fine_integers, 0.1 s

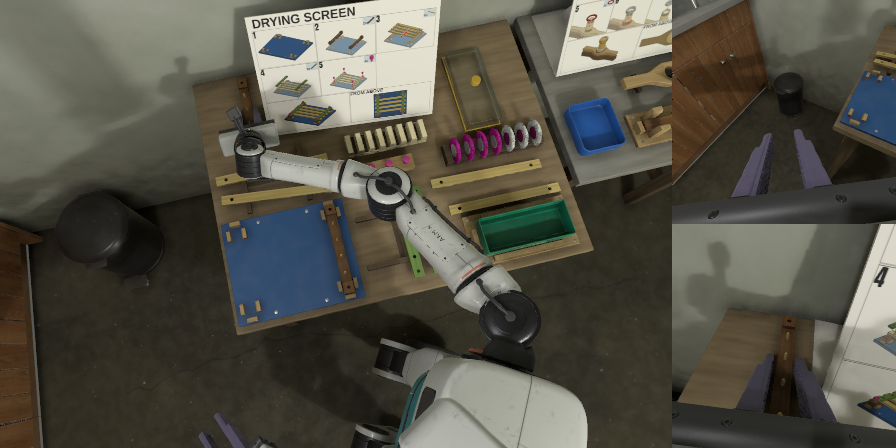R 694 -585 829, 40 -65 -65, -85 -52 0, 31. L 475 95 975, 69 -25 -68, -34 -94 0, 31. Base. Camera 302 -119 1921, 8 -23 -97, -95 -31 -1
69355,-58539,82907,22034,-12380,10241,3133,47486,9474,97505,27200,-4730,11823,3100,0,0,0

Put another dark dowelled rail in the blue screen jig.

69360,-58475,81996,22041,-12370,10260,3133,47492,9474,97493,27198,-4732,11821,3100,33,-6,-3
